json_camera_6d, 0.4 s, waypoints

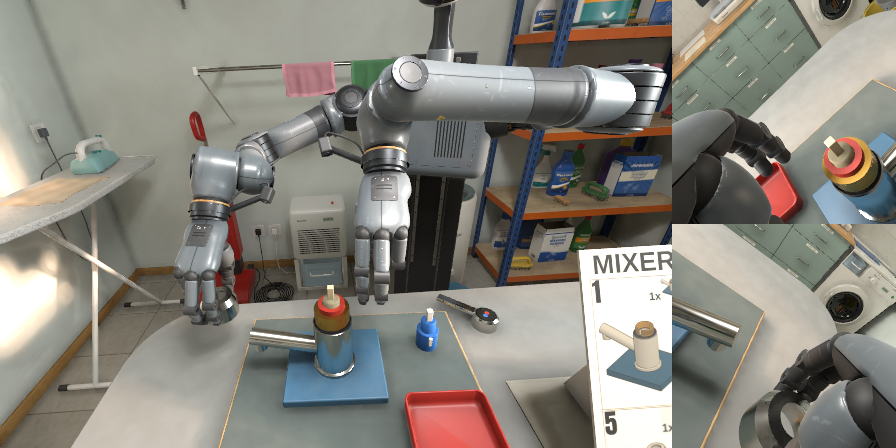R -193 129 531, 4 89 45, -13 45 -88, 50, tips 17 14 124, 27 81 125, 6 80 125, -13 42 57. L 51 66 451, 5 89 46, 10 -46 88, 82, tips 17 3 124, 28 -95 125, 6 -96 125, -13 -40 66. Base. Camera 453, -4 -89 -46
{"right": {"position": [-0.193, 0.129, 0.531], "rotation": [0.991, 0.025, -0.131, -0.128, 0.452, -0.883], "gripper": 0.050, "thumb": [0.017, 0.014, 0.124], "index": [0.027, 0.081, 0.125], "middle": [0.006, 0.080, 0.125], "ring": [-0.013, 0.042, 0.057]}, "left": {"position": [0.051, 0.066, 0.451], "rotation": [-0.994, -0.005, 0.110, 0.100, -0.461, 0.882], "gripper": 0.082, "thumb": [0.017, 0.003, 0.124], "index": [0.028, -0.095, 0.125], "middle": [0.006, -0.096, 0.125], "ring": [-0.013, -0.040, 0.066]}, "base": [0.000, 0.000, 0.000]}

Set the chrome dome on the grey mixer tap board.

{"right": {"position": [-0.207, 0.188, 0.567], "rotation": [0.991, 0.027, -0.131, -0.129, 0.452, -0.883], "gripper": 0.035, "thumb": [0.018, 0.033, 0.121], "index": [0.026, 0.072, 0.124], "middle": [0.006, 0.070, 0.123], "ring": [-0.013, 0.041, 0.058]}, "left": {"position": [-0.007, 0.058, 0.423], "rotation": [-0.998, 0.056, -0.006, -0.030, -0.445, 0.895], "gripper": 0.082, "thumb": [0.017, 0.003, 0.124], "index": [0.029, -0.096, 0.125], "middle": [0.006, -0.096, 0.125], "ring": [-0.013, -0.041, 0.066]}, "base": [0.000, 0.000, 0.000]}
